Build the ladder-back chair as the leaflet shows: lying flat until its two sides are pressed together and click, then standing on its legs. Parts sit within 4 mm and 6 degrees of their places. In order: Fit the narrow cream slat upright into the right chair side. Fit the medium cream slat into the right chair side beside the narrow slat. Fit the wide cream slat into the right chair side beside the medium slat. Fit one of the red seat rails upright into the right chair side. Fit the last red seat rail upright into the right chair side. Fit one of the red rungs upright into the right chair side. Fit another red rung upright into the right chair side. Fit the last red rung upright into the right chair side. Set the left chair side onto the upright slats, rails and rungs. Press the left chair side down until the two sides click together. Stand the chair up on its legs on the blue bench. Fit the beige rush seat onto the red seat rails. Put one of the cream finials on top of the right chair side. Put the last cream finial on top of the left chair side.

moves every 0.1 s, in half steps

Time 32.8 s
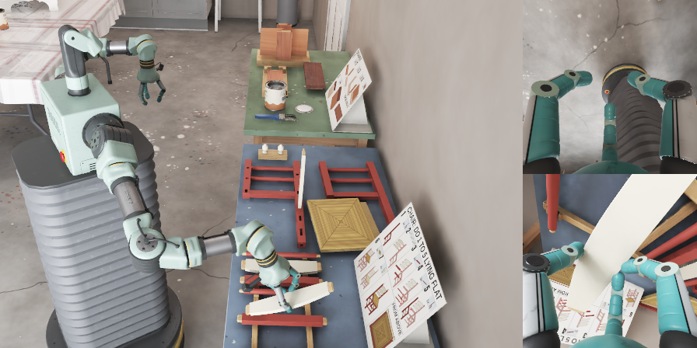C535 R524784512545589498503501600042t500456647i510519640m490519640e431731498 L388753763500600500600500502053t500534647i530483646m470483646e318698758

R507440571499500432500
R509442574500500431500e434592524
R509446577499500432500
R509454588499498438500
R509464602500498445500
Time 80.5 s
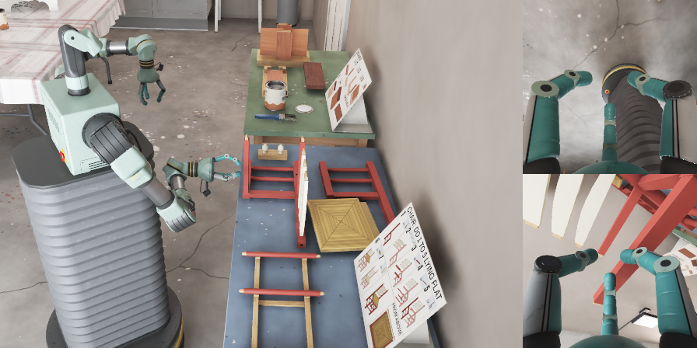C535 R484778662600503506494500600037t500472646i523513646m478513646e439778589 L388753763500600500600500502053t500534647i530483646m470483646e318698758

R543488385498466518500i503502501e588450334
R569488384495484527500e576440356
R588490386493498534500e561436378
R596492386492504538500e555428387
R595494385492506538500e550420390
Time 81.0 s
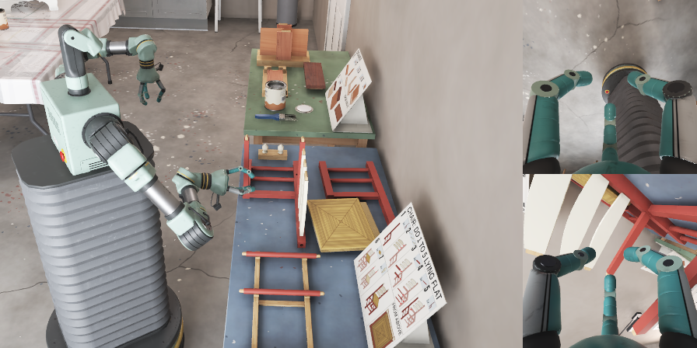C535 R498778637595524519480500598042t500471646i525515646m475515647e455766557 L388753763500600500600500502053t500534647i530483646m470483646e318698758

R589494382492506538500e542412391
R571498375491506537500e531408390
R553500367491508537500e518404389
R535504359491510537500e506402390
R524506353491512537500e496396391
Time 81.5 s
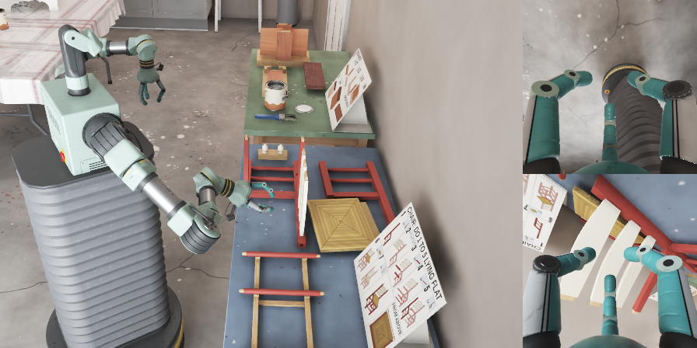C535 R512779609585551512485501599042t500471646i525515646m475515647e460745531 L388753763500600500600500502053t500534647i530483646m470483646e318698758

R517510352489512535500
R514510352489510535500
R514510352489510535500
R512510350489510538500
R512510350489512538500
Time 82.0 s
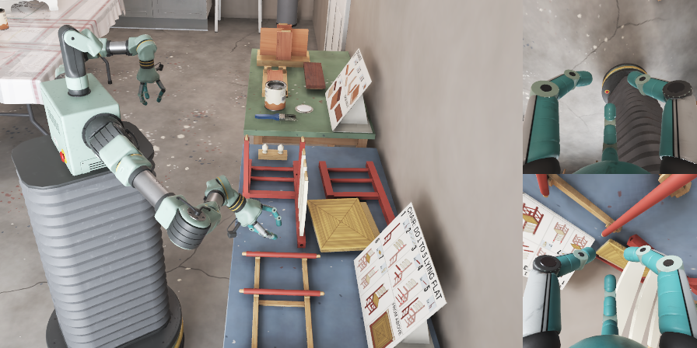C535 R515782576569572501492506600042t500471646i525515646m475515647e455721510 L388753763500600500600500502053t500534647i530483646m470483646e318699758

R512510350489512535500
R514510352489512535500
R512512350489510535500
R514510352491510537500
R514510352489510535500
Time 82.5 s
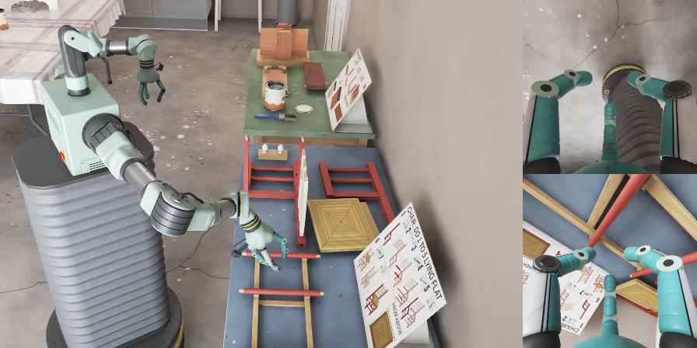C535 R517786543546588490498512599042t500471646i525515646m475515647e447703501 L388753763500600500600500502053t500534647i530483646m470483646e318699758

R514510352489512535500
R514512352489510535500
R514512352489510535500
R514512352489510535500
R512514356489510535500
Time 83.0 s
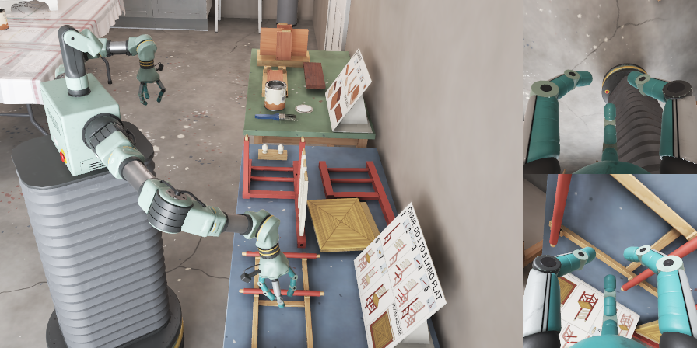C535 R519789510520596480502520598042t500471646i525515646m475515647e447701501 L388753763500600500600500502053t500534647i530483646m470483646e318699758

R512512359489510535500
R507522386491508528500
R503536419494506520500
R500538456494504511500
R499524482
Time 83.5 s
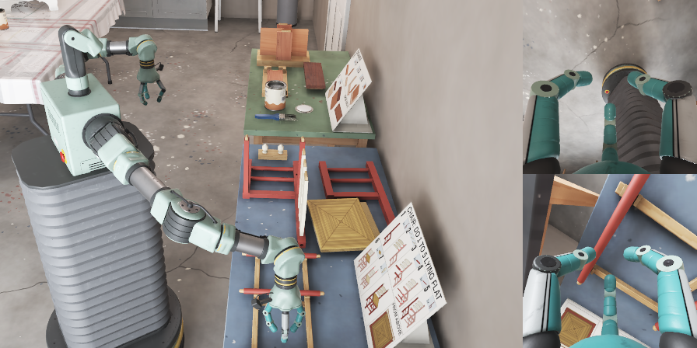C535 R520795487500597476503524597042t500471646i525515646m475515647e454715508 L388753763500600500600500502053t500534647i530483646m470483646e318699758

hold
hold
R497496500
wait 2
R499496501
hold
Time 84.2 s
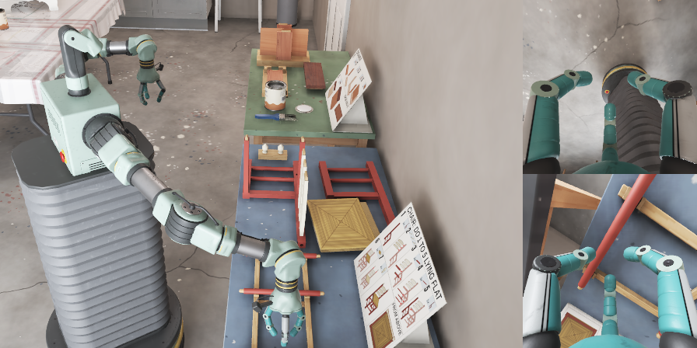C535 R520797486499597474504526596042t500471646i525515646m475515647e455716509 L388753763500600500600500502053t500534647i530483646m470483646e318699758

hold
hold
R497522494501498499500
R497546489
R496558487
R498548486
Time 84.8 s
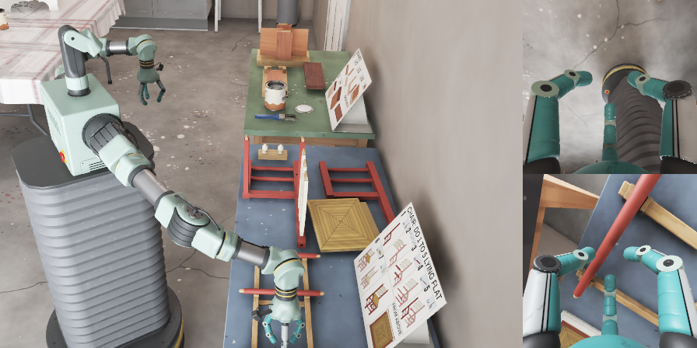C535 R520804484499597475503525597042t500471646i525515646m475515647e456720511 L388753763500600500600500502053t500534647i530483646m470483646e318699758

R497538489
R497530491
R497518494
hold
hold
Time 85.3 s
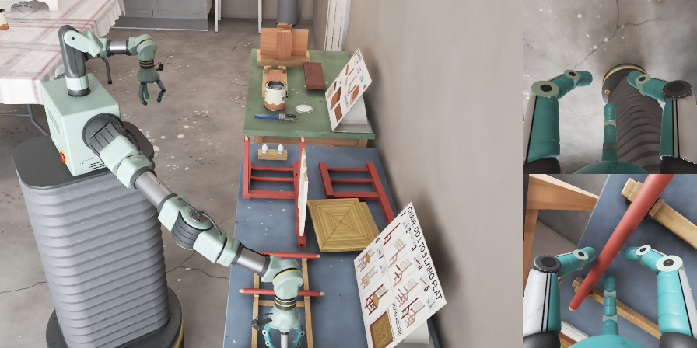C535 R520809483500597475503525597042t500471646i525515646m475515647e457725514 L388753763500600500600500502053t500534647i530483646m470483646e318699758

hold
Rt500504500i497498500m504497500
R497498500t500512500i490494500m510494500
Ri490494500m510494500
Rt500508500
Rt500500498i499500498m502499498
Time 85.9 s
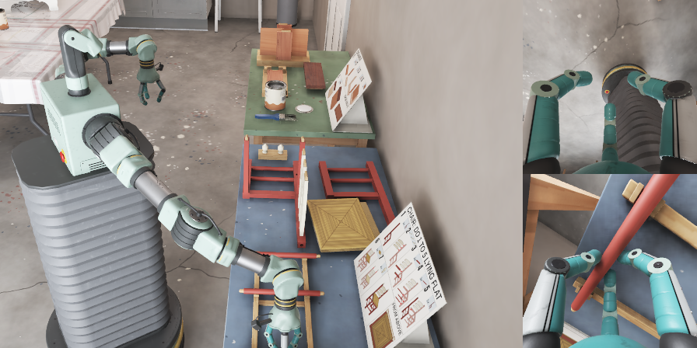C535 R520809482500597474503526597023t500479648i516510647m484510647e457725514 L388753763500600500600500502053t500534647i530483646m470483646e318699758

Rt500503496i497498496m504497496
Rt500506495i495496495m506496495
Rt500507497i495497497
Rt500508498i495497499m505496498
hold
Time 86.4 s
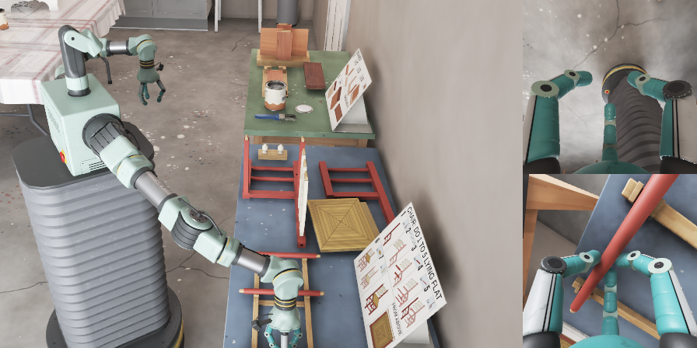C535 R520810482500597475503525597018t500479646i512508643m488508643e457725514 L388753763500600500600500502053t500534647i530483646m470483646e318699758

Rt500508497i498497499m502497499
Rt500509497m502496499
R497490503i499497499
R497462503i499496499
R497428503
R497402500
